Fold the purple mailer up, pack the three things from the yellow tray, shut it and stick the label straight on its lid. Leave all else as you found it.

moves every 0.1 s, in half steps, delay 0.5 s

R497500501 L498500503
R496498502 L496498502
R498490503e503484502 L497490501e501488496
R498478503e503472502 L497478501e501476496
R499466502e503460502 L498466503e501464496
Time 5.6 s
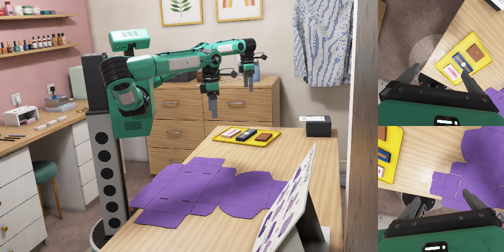C517 R518591602500600500505500400110e436539556 L571592712499600500505500400110e517549788

R497458501e503456502 L498458503e501460496
R497448501e502450504 L498450503e500454493
R496450502e502452504 L497452501e500456493
R498456503e503454502 L497456501e502458494
R499460502e503454502 L499460502e501458496
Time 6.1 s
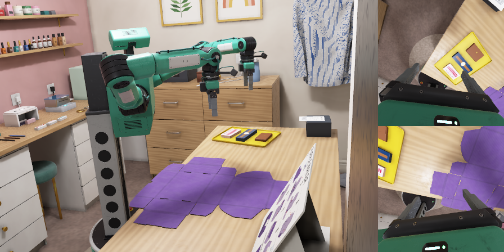C517 R518587602500600500505500400110e436534557 L571589712499600500505500400110e517544787

R499458502e503454502 L498460503e501458496
R496460502e503456502 L498462503e501460496
R496460502e503454502 L496458502e501460496
R497462501e503454502 L496460502e501460496
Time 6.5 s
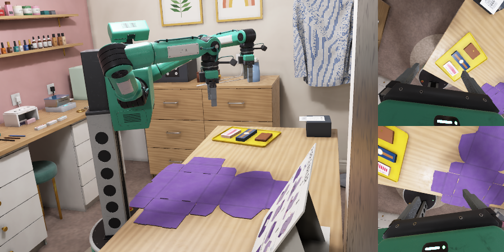C517 R517577602500600500505500400110e436525557 L571579712499600500505500400110e517535787

R499458502e503454502 L497458501e501458496
R498460503e504456501 L499462502e501458496
R496458502e503454502 L499460502e501458496
R496460502e503454502 L498460503e501458496
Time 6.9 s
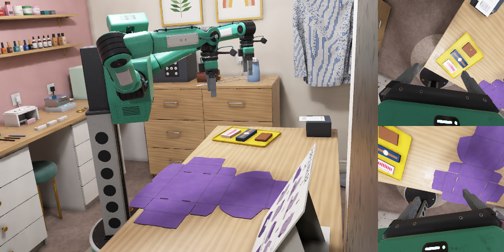C517 R517568602500600500505500400110e436516557 L571570712499600500505500400110e517526787

R497460501e503454502 L496460502e501458496
R499458502e503454502 L496458502e501458496
R498458503e503454502 L498460503e501460496
R498458503e503454502 L498458503e501458496
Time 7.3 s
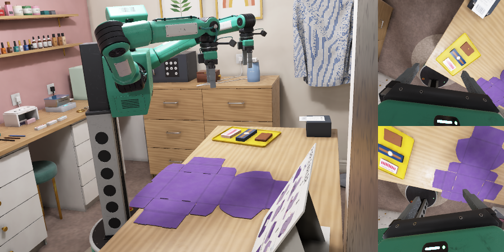C517 R518559602500600500505500400110e436507557 L571561712499600500505500400110e517518787

R496460502e503454502 L498460503e501458496
R496464502e504458501 L496464502e502460497
R497470501e506458499 L497470501e502462497
R497482501e504470501 L497482501e502474497
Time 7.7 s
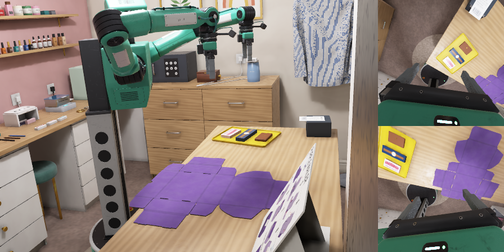C517 R518550602500600500505500400110e436498557 L571552712499600500505500400110e517509787

R498492503
R498498503 L498500503
hold
hold
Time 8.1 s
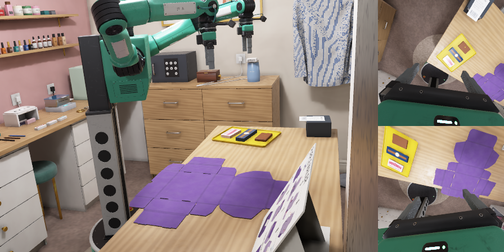C517 R518542602500600500505500400110e436490557 L571543712499600500505500400110e517500787

hold
hold
B498496498
B495489494
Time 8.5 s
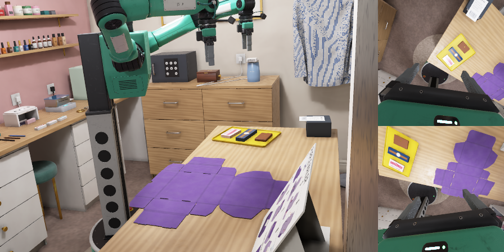C517 R518541602500600500505500400110e436488557 L571543712499600500505500400110e517499787

B492480490
B488472486
B484465482
B481458478
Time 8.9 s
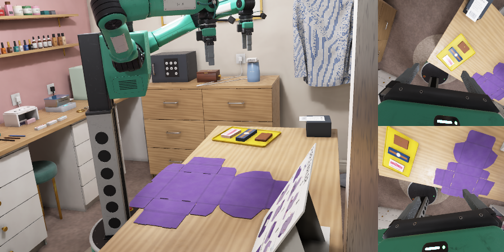C517 R517540601500600500505500400110e435488556 L571542711499600500505500400110e517499787

B479452475
B476447473
B473442470
B472438468
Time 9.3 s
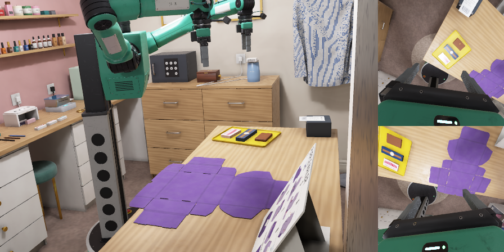C517 R509540586500600500501500400110e425488544 L567542694499600500501500400110e516499772

B471436466
B470434465
B469434465
B470435466
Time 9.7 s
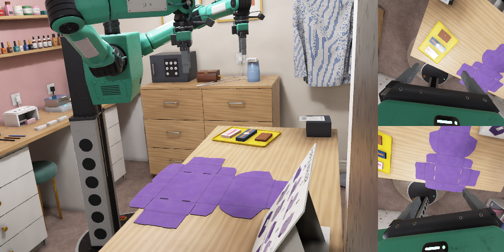C517 R490541557500600500493500400110e403488521 L556543660499600500493500400110e511499741

B471437467
B472439468
B474443470
B476446472
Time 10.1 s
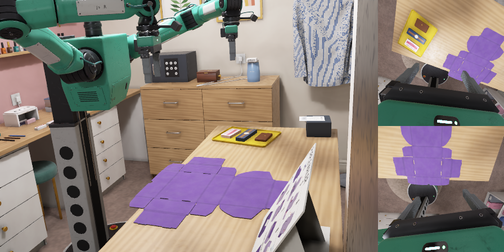C517 R462541521500600500483501401110e372488495 L538542617499600501483500401110e502499703

B478452475
B481458478
B485467483
B489474486
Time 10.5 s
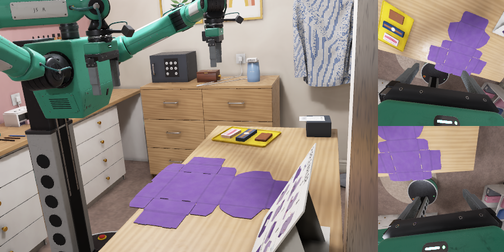C517 R429541487501600501473501404110e343488474 L514542575500600501473501404110e491499669

B492481490
B495490494
hold
hold
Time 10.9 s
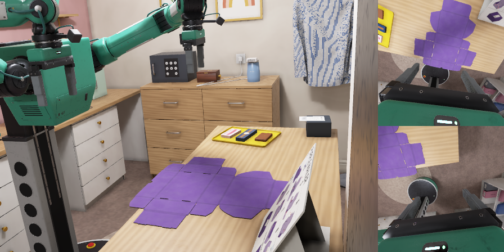C517 R411540472501600500468500405110e323485461 L502542555499600501468500405110e481500646

hold
hold
hold
hold
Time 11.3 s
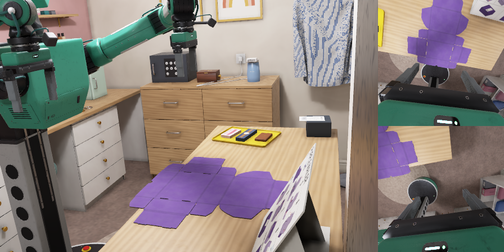C517 R403541465501600501466501406110e314485458 L496542546499600501466501406110e478499639

hold
hold
hold
hold
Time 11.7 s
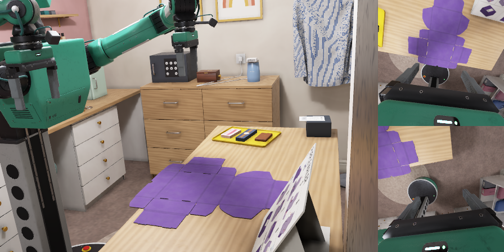C517 R405540467500600500466500406110e315485458 L497542548499600500466500406110e478499640

R503502502
R503504499
R502506497501502498500
R502508489504506498500
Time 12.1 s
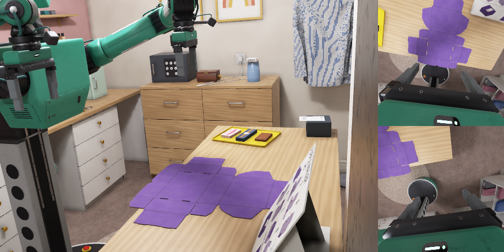C517 R405540467501600500466500406110e315485458 L497542548499600500466500406110e478499640

R500512483505508496500
R499518477506510495500
R497524473509512494500
R498532472511514495500
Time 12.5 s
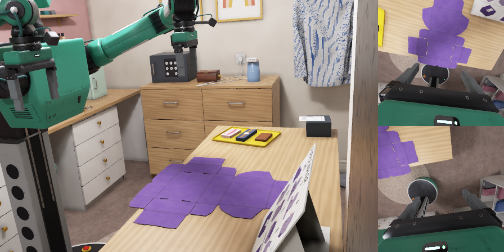C517 R404541467501600500466501406110e314486458 L497542548499600500466500406110e478499640

R502540470512516494500
R506546470513518492500
R512554472515518493500e480586479
R519562476516516494500e491596477
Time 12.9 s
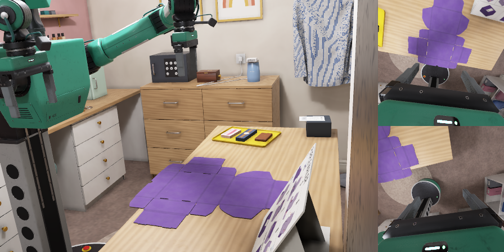C517 R403544462505600506459507409110e310494455 L497542548499600500466500406110e478499640

R526570484518514495500e501604477
R536574493519510496500e512596479
R547578503518508498500e525582481
R559580514518506498500e536572486
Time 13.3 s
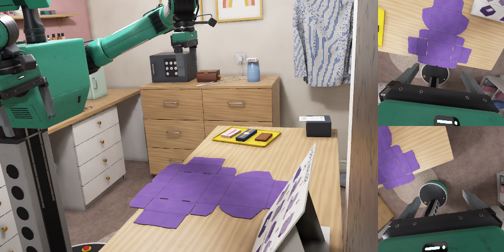C517 R403553455512598515449519416110e307508451 L497542548499600500466500406110e478499640

R569580526516504499500e547568484
R579578537513500502500e565562487
R586570547511496502500e576556489
R590564557507492505500e583546492
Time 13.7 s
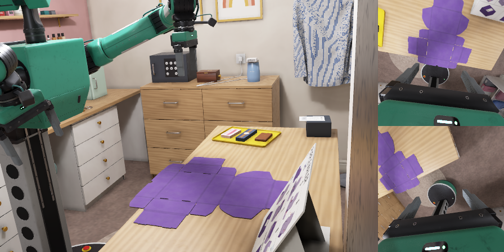C517 R411570453517594528443533425110e311531445 L497542548499600500466500406110e478499640

R593558566504490505500e595538495
R594548572499488504500e598526499
R593540574494488505500e600512503
R588530573489486505500e602500507
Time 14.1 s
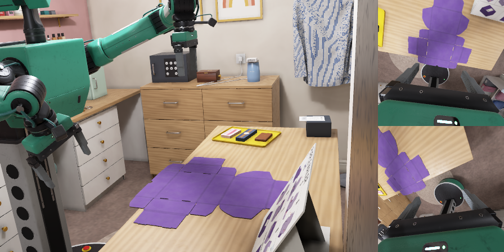C517 R427585461515591538443539428110e326547442 L497542548499600500466500406110e478499640

R582522568487486505500e597488511
R575516564485486504500e590478514
R571510559482486502500e590470518
R565506550479488502500e581464520
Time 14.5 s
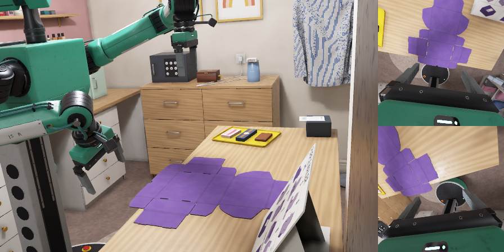C517 R444594474509592538448537423110e350553442 L497542548499600500466500406110e478499640

R558502543479490502500e567462519
R551498535480490501500e557462520
R544496528478490500500e550462520
R537494523478492500500e537462516
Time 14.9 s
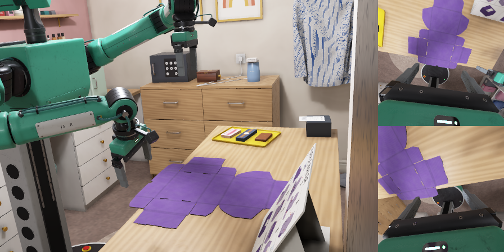C517 R462597488502597526456524413110e372550446 L497542548499600500466500406110e478499640

R532494517483494500500e530464513 Le493498478
R526494511487496498500e520468509
R519496508488498499500e511480505
R513496506493498500500e505488503
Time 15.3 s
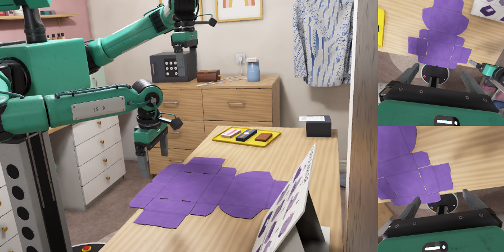C517 R471597494500599513461512409110e388541451 L497542548499600500466500406110e478499640

R508498503496498499500e497494498
Re490500493
hold
hold
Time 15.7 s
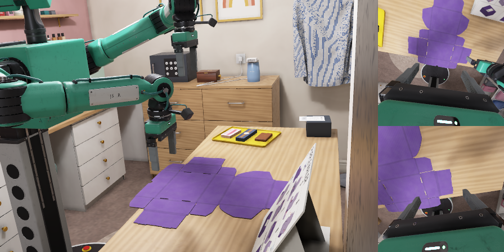C517 R476595497500600501464501407110e396535456 L497542548499600500466500406110e478499640

hold
hold
hold
R503504502
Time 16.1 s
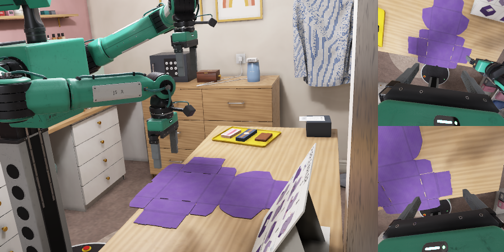C517 R477594497500600500465500406110e397534456 L497542548499600501466500406110e478499640

R505506503
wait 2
R501502503
R502502501500500500475 L504506505500500500475
R511508498 L527544535
R526514494500500500464 L555596575500500500460
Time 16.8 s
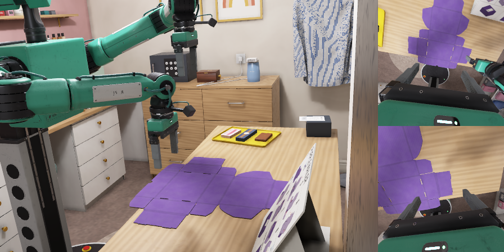C517 R477595497500600500465500406110e397534456 L497542548499600500466500406110e478499640

R536522493 L574628597499500502477
R538526495499500502478 L574630597499502502476e520562562
R532532493e508510506 L563622585e512554552
R526534491500500500485 L554616576501500498484e509552543
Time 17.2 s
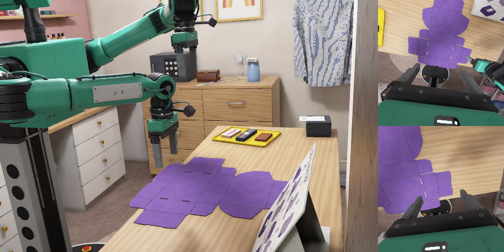C517 R477595497501600500465500406085e397534457 L498545550500600501466500406085e479500643

R522536493 L552610570e507550536
R521542498500500500487 L549608566498500499488e506548526
R521546498 L545606558
R520546499500500500494 L540604552500500500494
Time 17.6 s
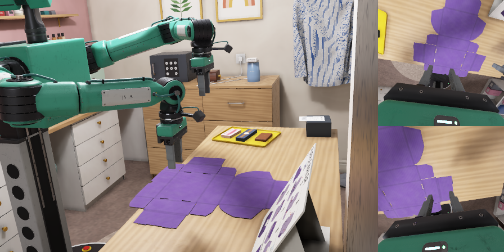C517 R485601495500600500465500406032e402537460 L514574571499600500465500406032e484514660

R517548500 L534600543
R514552500500500500494 L528596537500500500494e502540497
R512554501e496516502 L522592528e500536493
R508554503e502522504 L517592521e498538489
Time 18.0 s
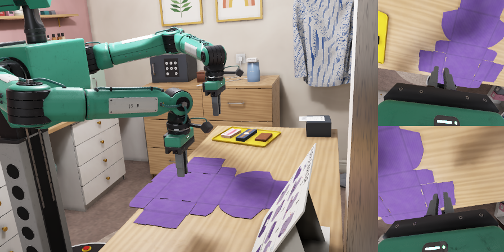C517 R489609494499600500465500406006e405540462 L524596584500600500465500406006e485526669

R505556503 L510590514e501538481
R504560505 L507586507
R504566505 L503580499
R503574507 L499574497
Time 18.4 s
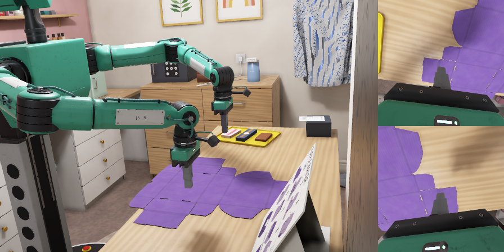C517 R492619494499600500465500406000e408545465 L528614591499600500465500406000e485536671

R501554506 L499550497
hold
L502502501
hold
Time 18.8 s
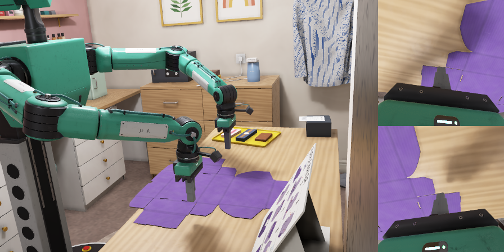C517 R493631494499600500465500406000e410552468 L530631592499600500465500406000e485545668

hold
hold
L503504502
L503506502
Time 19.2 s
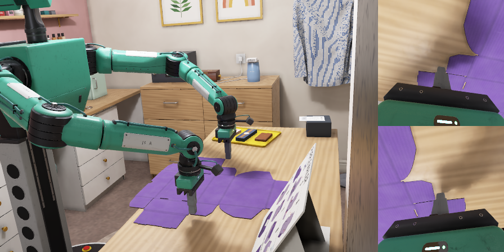C517 R493637495499600500465500406000e410555470 L529637592499600500465500406000e485548667

hold
hold
hold
R504498501 L502516501
R509500501 L502532497
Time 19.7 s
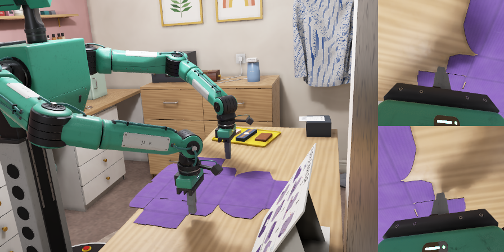C517 R493637495499600500465500406000e410555469 L530638592500600500465500406000e485549666

R510526507 L500544493500502500500
R508552513 L497546486
R506544519 L496532485e499508473
R508514520 L494512484e501496477
R507494517501500498500e498492496 L496494488e503488485
